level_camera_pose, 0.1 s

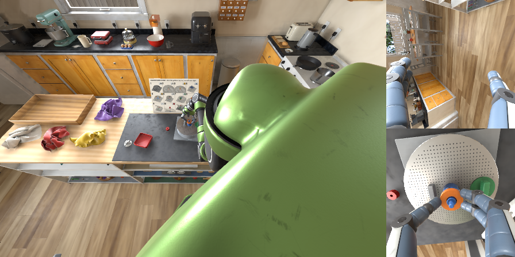R -30 798 616, 0 100 0, 100 0 -6, 31, tips 0 -24 145, 12 24 147, -12 25 146. L -544 656 -179, -82 57 9, 57 82 -6, 126, tips 0 75 145, 12 -74 147, -12 -74 147. Base. Head -54 56. Camera 922, 0 83 56, 100 0 0
R493700404500600500600500494031t500500500i500500500m500500500 L364664205418557509557582494126t500500500i500500500m500500500 B500500500 E500500

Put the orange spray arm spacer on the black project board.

R492692404500600500600500493016t500508498i500494499m500493498
